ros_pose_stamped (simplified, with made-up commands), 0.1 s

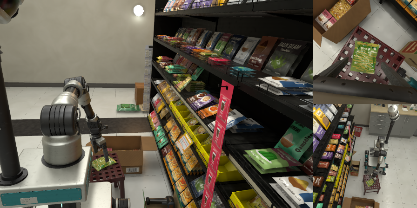R 590 -104 402, 11 -14 -98, -82 -58 -1, 128. Camera -768 -196 1311, 92 -19 -35, -18 -98 6
pose: {position: {x: 0.5903, y: -0.1040, z: 0.4021}, orientation: {x: 0.884, y: -0.458, z: 0.079, w: 0.037}}
gripper: {position: 0.1280}

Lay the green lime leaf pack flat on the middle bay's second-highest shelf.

pose: {position: {x: 0.5932, y: -0.1075, z: 0.3971}, orientation: {x: 0.884, y: -0.458, z: 0.079, w: 0.037}}
